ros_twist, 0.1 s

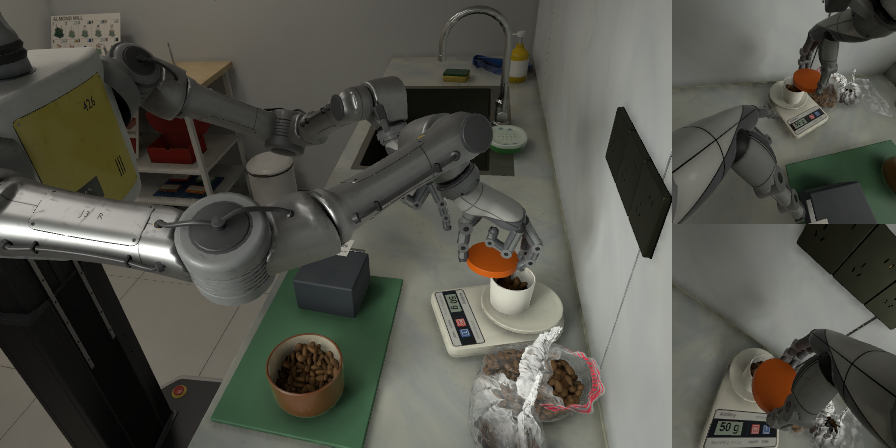R 801 6 157, -3 -1 -100, 99 -10 -2, 74, tips 11 5 134, 26 96 136, 7 95 135, -11 46 60. L 638 131 148, -33 -56 -76, -93 7 36, 85, tips 9 10 133, 28 -143 117, 5 -40 74, -10 -38 68. Base. Camera 703 -651 686, -20 80 -57, 98 17 -10

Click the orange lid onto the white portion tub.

right_twist: {linear: {x: 0.112, y: 0.036, z: -0.050}, angular: {x: 0.00, y: -0.02, z: -0.04}}
right_gripper: {position: 0.059}
right_thumb: {thumb_x: 0.000, thumb_y: 0.000, thumb_z: 0.000}
right_index: {index_x: 0.000, index_y: 0.000, index_z: 0.000}
right_middle: {middle_x: 0.000, middle_y: 0.000, middle_z: 0.000}
right_ring: {ring_x: 0.000, ring_y: 0.000, ring_z: 0.000}
left_twist: {linear: {x: 0.000, y: 0.000, z: 0.000}, angular: {x: 0.00, y: 0.00, z: 0.00}}
left_gripper: {position: 0.085}
left_thumb: {thumb_x: 0.000, thumb_y: 0.000, thumb_z: 0.000}
left_index: {index_x: 0.000, index_y: 0.000, index_z: 0.000}
left_middle: {middle_x: 0.000, middle_y: 0.000, middle_z: 0.000}
left_ring: {ring_x: 0.000, ring_y: 0.000, ring_z: 0.000}
cmd_vel: {linear: {x: 0.000, y: 0.000}, angular: {z: 0.00}}
